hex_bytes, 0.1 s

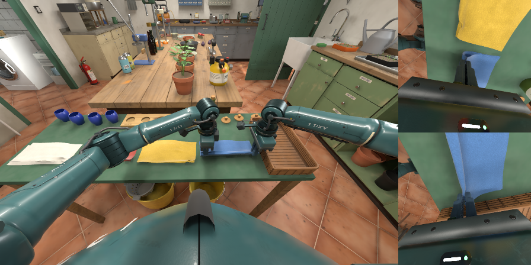R 232 452 339, 0 100 0, -2 0 100, 7. L 28 452 342, 1 100 -1, -1 1 100, 2. Base. Head 0 45. Camera 1296, 0 71 71, 100 0 0

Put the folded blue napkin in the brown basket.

7FF82879A800800800F2280082A794800800800F2D800800800800800
